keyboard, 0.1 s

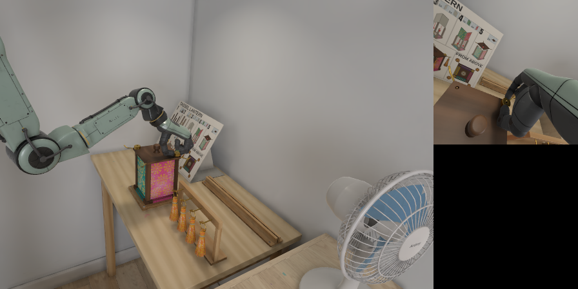R -102 467 964, 4 100 2, 94 -4 32, 8, tips 22 37 128, 24 74 130, 8 54 76, -14 52 68. Base. Camera 660, 4 39 92, 99 -10 0

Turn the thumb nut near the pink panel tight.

> r1 e2 x4 thumb 0 -2 0 index -1 3 1
